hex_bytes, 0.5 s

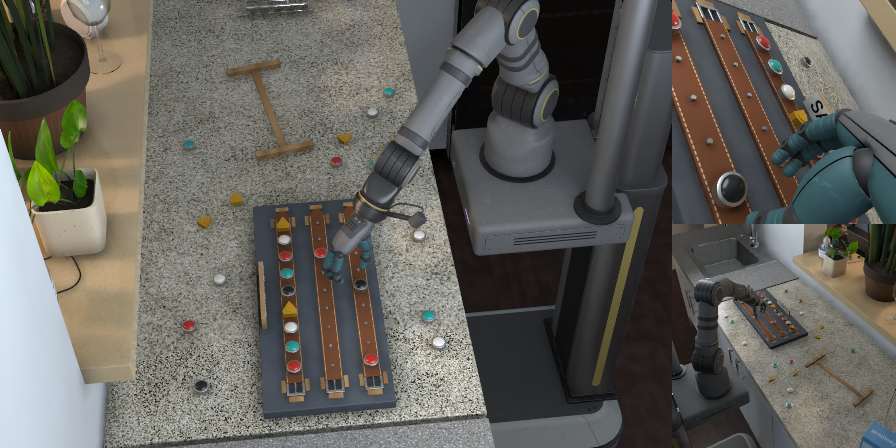R -15 1422 1255, 0 100 0, -84 1 -54, 39, tips 12 13 105, 20 65 105, 5 65 105. Base. Camera 1481, -2 72 69, 100 3 0

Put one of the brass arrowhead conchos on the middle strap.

328A7678F8027FEAC177C7FF7EF80080080D800800800800800800800
